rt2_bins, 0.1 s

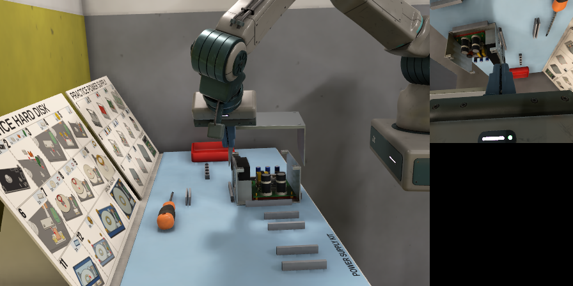R 520 281 173, 3 -65 -76, 100 5 -1, 1. Base. Camera 422 1097 369, 15 -96 -24, -99 -14 -3

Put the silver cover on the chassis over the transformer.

0 130 116 130 129 128 110 254 128 128 128
